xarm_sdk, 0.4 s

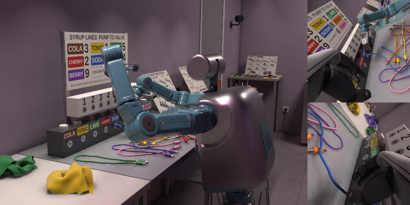R 612 2 99, 24 3 -97, 16 98 7, 23, tips 16 29 124, 24 67 126, 6 66 126. L 426 371 289, 9 -17 -98, -57 80 -19, 25, tips 15 -27 125, 24 -67 125, 6 -67 126. Base. Camera -351 1563 520, 45 -88 -18, -89 -46 0
right.set_servo_cartesian([612.0, 2.4, 99.2, 175.6, 13.3, 169.7])
right.set_gripper_position(200)
right.move_thumb(16.5, 28.7, 124.5)
right.move_index(24.3, 66.6, 125.7)
right.move_middle(5.6, 66.1, 125.8)
left.set_servo_cartesian([426.2, 371.3, 288.8, -168.9, -1.8, -144.6])
left.set_gripper_position(221)
left.move_thumb(15.1, -26.9, 124.6)
left.move_index(23.9, -66.8, 125.4)
left.move_middle(6.1, -66.8, 125.7)
base.move(0.0, 0.0, 0.0)

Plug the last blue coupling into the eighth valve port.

right.set_servo_cartesian([581.4, 5.5, 90.3, 177.1, 6.1, 148.4])
right.set_gripper_position(211)
right.move_thumb(15.3, 27.5, 124.7)
right.move_index(24.3, 66.2, 125.8)
right.move_middle(6.1, 66.1, 125.8)
left.set_servo_cartesian([426.5, 371.2, 288.6, -169.1, -1.7, -144.7])
left.set_gripper_position(216)
left.move_thumb(15.3, -26.6, 124.4)
left.move_index(23.8, -66.6, 125.5)
left.move_middle(6.1, -66.7, 125.8)
base.move(0.2, 0.0, 0.0)
